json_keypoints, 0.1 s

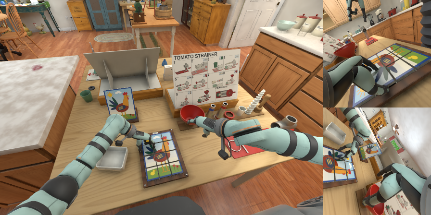R 370 -238 192, 34 0 -94, 77 57 28, 47, tips 13 -1 104, 13 80 105, 5 37 62. L 408 -29 30, -38 -11 -92, 0 99 -12, 32, tips 13 -8 104, 13 -69 106, 5 -38 53. Base. Camera 103 -21 644, 67 -17 -72, -23 -97 1
{"right": {"points": [329.6, -238.5, 304.6, 344.4, -257.4, 182.4, 396.1, -219.2, 201.1], "thumb": [12.8, -1.2, 104.3], "index": [12.6, 79.9, 105.4], "middle": [5.4, 36.8, 62.3]}, "left": {"points": [452.8, -15.8, 140.6, 407.6, -3.4, 27.1, 407.8, -55.3, 33.4], "thumb": [13.0, -8.4, 104.5], "index": [13.0, -69.1, 105.5], "middle": [5.3, -37.6, 52.8]}, "base": [0.0, 0.0, 0.000]}

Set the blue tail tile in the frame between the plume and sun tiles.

{"right": {"points": [329.9, -238.5, 304.4, 344.8, -257.4, 182.2, 396.5, -219.3, 200.9], "thumb": [12.8, -1.4, 104.3], "index": [12.6, 80.0, 105.4], "middle": [5.4, 36.9, 61.6]}, "left": {"points": [452.7, -15.8, 140.0, 407.5, -2.6, 26.4, 407.7, -56.4, 33.0], "thumb": [13.0, -6.4, 104.5], "index": [12.9, -69.7, 105.4], "middle": [5.3, -37.1, 53.1]}, "base": [0.1, 0.2, 0.000]}
